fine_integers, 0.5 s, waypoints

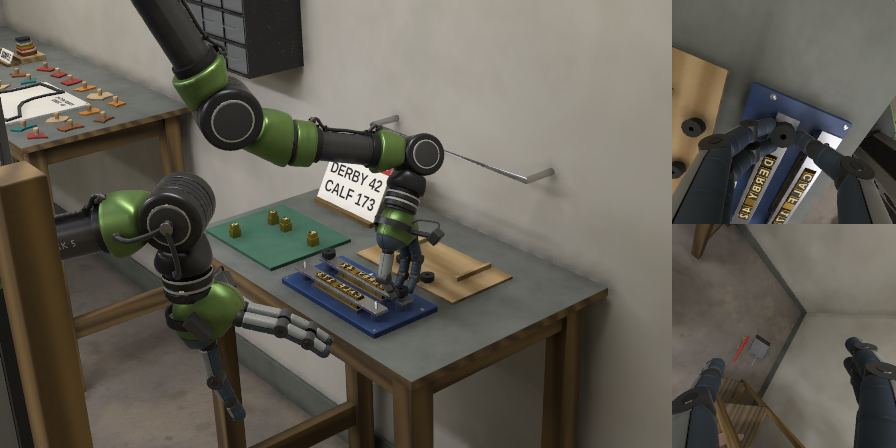R 361 -230 229, 67 -2 -74, 74 -2 67, 126, tips 0 -75 146, 12 74 147, -12 74 147. L 487 342 47, 1 2 -100, -51 -86 -2, 16, tips 0 18 144, 12 -17 146, -12 -13 145. Base. Camera 548 -1251 888, -10 91 -41, 100 8 -4
36094,-23005,22933,18152,17601,6782,12610,0,-7486,14558,1152,7368,14672,-1151,7368,14672,48675,34176,4749,-30129,8196,-121,1560,0,1756,14436,1151,-1685,14632,-1151,-1343,14479,0,0,0

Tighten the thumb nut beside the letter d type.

36160,-22990,22912,18162,17605,6787,12610,0,-7483,14560,1152,7360,14675,-1151,7360,14675,48829,33997,4855,-18447,25404,-83,84,0,60,13739,1152,135,13935,-1152,-373,14098,2,-7,-1
